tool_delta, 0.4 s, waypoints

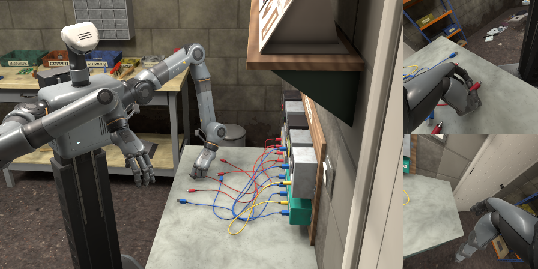R -210 661 1082, 0 100 0, 63 0 -78, 96, tips 17 -13 122, 29 106 123, 6 107 125, -18 107 121. L -47 1003 1586, -19 98 11, 37 -3 93, 1, tips 28 -34 107, 25 -57 109, 6 -45 63, -14 -43 57. Base. Camera 1002, -1 45 89, 100 3 0

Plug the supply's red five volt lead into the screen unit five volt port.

L503499469500500498500t501483492i499517488m500500500r500500500 B500500500
